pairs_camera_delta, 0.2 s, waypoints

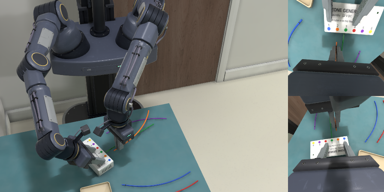R -162 204 1421, 52 25 81, 61 56 -56, 49. L -87 175 1465, -2 71 70, -64 -54 54, 3. Camera 1193, 2 -71 -70

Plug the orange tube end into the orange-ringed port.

R: position x=+0 y=+5 z=+5 rotation rx=-0.2 ry=-0.4 rz=+0.4 grip=+1 | L: position x=-2 y=+2 z=-2 rotation rx=-0.1 ry=-0.6 rz=-0.7 grip=-3
